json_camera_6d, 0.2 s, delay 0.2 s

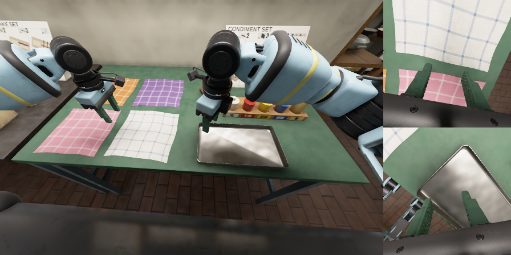R 61 -15 417, 1 61 79, 56 -66 51, 48. L -300 -51 482, 0 62 78, -12 78 -62, 51. Base. Head 4 52. Camera 458, 0 -61 -79
{"right": {"position": [0.061, -0.015, 0.417], "rotation": [-0.829, -0.439, 0.348, 0.560, -0.656, 0.507], "gripper": 0.048}, "left": {"position": [-0.300, -0.051, 0.482], "rotation": [0.993, 0.095, -0.071, -0.118, 0.778, -0.617], "gripper": 0.051}, "base": [0.000, 0.000, 0.000], "head": [0.069, 0.909]}

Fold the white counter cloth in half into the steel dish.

{"right": {"position": [-0.023, -0.033, 0.441], "rotation": [-0.936, -0.279, 0.213, 0.351, -0.743, 0.571], "gripper": 0.048}, "left": {"position": [-0.294, -0.040, 0.502], "rotation": [0.993, 0.096, -0.073, -0.121, 0.780, -0.614], "gripper": 0.051}, "base": [0.000, 0.000, 0.000], "head": [0.069, 0.909]}
